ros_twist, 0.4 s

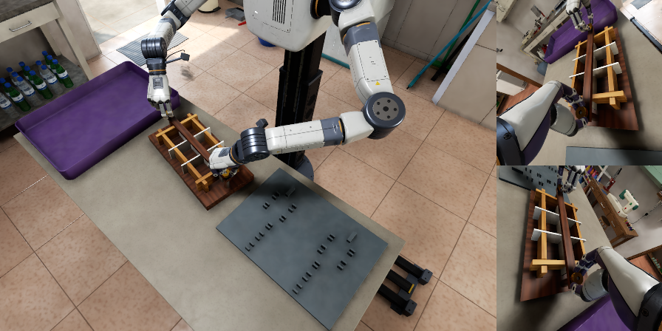R 472 -192 113, 0 0 -100, 70 72 0, 19, tips 16 30 124, 23 63 125, 6 65 125, -10 41 57, -22 41 51. L 534 159 113, 0 1 -100, -31 95 0, 20, tips 15 -30 124, 23 -64 125, 6 -65 126, -10 -41 56, -22 -41 51. Base. Camera 907 588 905, -44 -40 -80, -66 75 -1

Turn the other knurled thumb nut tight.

right_twist: {linear: {x: 0.002, y: 0.000, z: 0.000}, angular: {x: 0.02, y: 0.00, z: -1.89}}
right_gripper: {position: 0.004}
right_thumb: {thumb_x: -0.001, thumb_y: 0.006, thumb_z: -0.001}
right_index: {index_x: 0.002, index_y: -0.003, index_z: 0.000}
right_middle: {middle_x: 0.001, middle_y: -0.006, middle_z: -0.003}
right_ring: {ring_x: 0.001, ring_y: 0.004, ring_z: -0.002}
right_little: {little_x: 0.000, little_y: 0.000, little_z: 0.000}
left_twist: {linear: {x: 0.001, y: -0.003, z: -0.002}, angular: {x: -0.01, y: -0.01, z: -1.89}}
left_gripper: {position: 0.005}
left_thumb: {thumb_x: 0.000, thumb_y: 0.000, thumb_z: 0.000}
left_index: {index_x: 0.002, index_y: -0.005, index_z: 0.000}
left_middle: {middle_x: 0.000, middle_y: -0.003, middle_z: 0.001}
left_ring: {ring_x: -0.002, ring_y: -0.004, ring_z: -0.001}
left_little: {little_x: 0.000, little_y: 0.000, little_z: 0.000}
cmd_vel: {linear: {x: 0.000, y: 0.000}, angular: {z: 0.000}}
